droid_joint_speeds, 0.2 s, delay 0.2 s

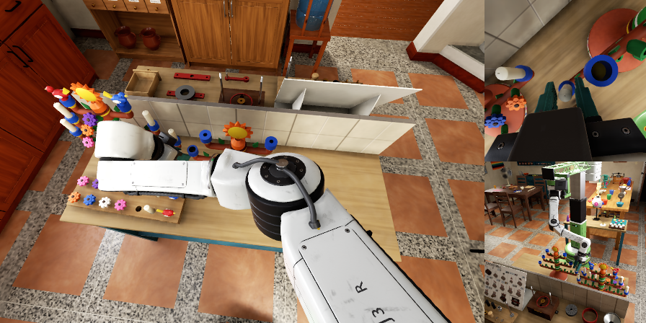R joints -29 64 -97 69 45 -88 122, 718 497 173, 42 -13 -90, -28 -96 0, 30. Torso joints 599. Base. Head 20 63. Camera 502 217 719, 43 16 -89, 35 -94 0

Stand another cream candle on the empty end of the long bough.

[0.02, 0.02, 0.03, 0.11, 0.00, -0.10, 0.03, 0.66, 0.000, 0.000, 0.000, 0.00, 0.00, 0.00]
